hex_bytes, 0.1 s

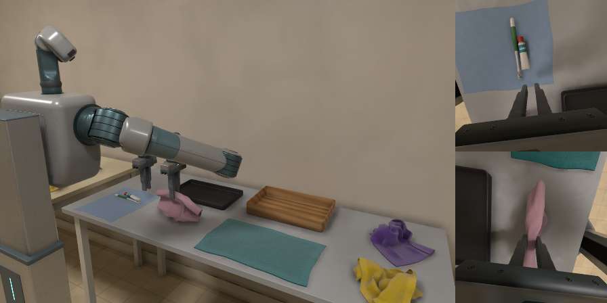R -242 624 1403, 0 100 0, -50 0 -87, 23. L -412 653 1560, 0 100 0, 49 0 87, 20. Base. Camera 1532, 0 28 96, 100 -1 0

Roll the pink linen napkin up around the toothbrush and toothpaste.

7F87B9840800800800D74800800800800800800D8D800800800
